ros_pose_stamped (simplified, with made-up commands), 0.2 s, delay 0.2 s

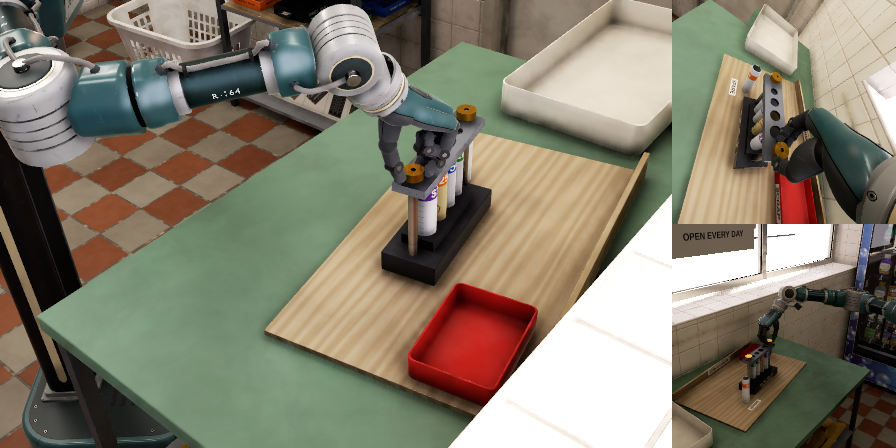R 603 -385 179, -2 -1 -100, 84 54 -2, 21, tips 16 29 124, 24 64 125, 6 65 124, -9 41 57, -21 41 51. Base. Camera 530 -1219 748, -3 79 -61, 100 -1 -5
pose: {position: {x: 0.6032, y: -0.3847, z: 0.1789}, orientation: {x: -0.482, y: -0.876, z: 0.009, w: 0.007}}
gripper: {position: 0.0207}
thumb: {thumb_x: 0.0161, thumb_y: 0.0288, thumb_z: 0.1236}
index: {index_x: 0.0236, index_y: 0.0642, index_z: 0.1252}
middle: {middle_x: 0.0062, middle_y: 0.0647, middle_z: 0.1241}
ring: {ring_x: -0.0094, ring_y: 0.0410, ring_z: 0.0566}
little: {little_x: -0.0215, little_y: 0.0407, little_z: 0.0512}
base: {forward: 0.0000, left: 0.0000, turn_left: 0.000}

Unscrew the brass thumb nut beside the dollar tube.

pose: {position: {x: 0.6046, y: -0.3846, z: 0.1786}, orientation: {x: -0.488, y: -0.873, z: 0.005, w: 0.007}}
gripper: {position: 0.0258}
thumb: {thumb_x: 0.0159, thumb_y: 0.0261, thumb_z: 0.1241}
index: {index_x: 0.0236, index_y: 0.0665, index_z: 0.1253}
middle: {middle_x: 0.0061, middle_y: 0.0679, middle_z: 0.1242}
ring: {ring_x: -0.0094, ring_y: 0.0410, ring_z: 0.0576}
little: {little_x: -0.0215, little_y: 0.0407, little_z: 0.0522}
